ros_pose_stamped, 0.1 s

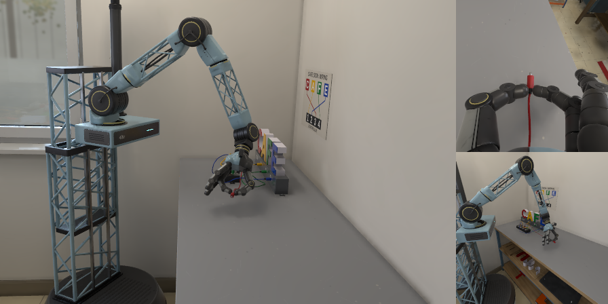R 704 -58 88, 12 -69 -72, -95 -29 13, 6, tips 0 -18 159, 30 92 178, 0 11 161, -30 98 175. Base. Camera 1334 -1477 630, -41 88 -24, 90 43 4
pose: {position: {x: 0.7042, y: -0.0578, z: 0.0884}, orientation: {x: 0.760, y: -0.530, z: 0.264, w: 0.269}}
gripper: {position: 0.0056}
thumb: {thumb_x: 0.0000, thumb_y: -0.0183, thumb_z: 0.1587}
index: {index_x: 0.0303, index_y: 0.0919, index_z: 0.1776}
middle: {middle_x: 0.0000, middle_y: 0.0106, middle_z: 0.1608}
ring: {ring_x: -0.0303, ring_y: 0.0979, ring_z: 0.1753}
base: {forward: 0.0000, left: 0.0000, turn_left: 0.000}

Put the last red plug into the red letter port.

pose: {position: {x: 0.7037, y: -0.0464, z: 0.1463}, orientation: {x: 0.771, y: -0.511, z: 0.269, w: 0.267}}
gripper: {position: 0.0000}
thumb: {thumb_x: 0.0000, thumb_y: -0.0083, thumb_z: 0.1527}
index: {index_x: 0.0303, index_y: 0.0936, index_z: 0.1764}
middle: {middle_x: 0.0000, middle_y: -0.0034, middle_z: 0.1528}
ring: {ring_x: -0.0303, ring_y: 0.0959, ring_z: 0.1763}
base: {forward: 0.0001, left: 0.0000, turn_left: 0.000}
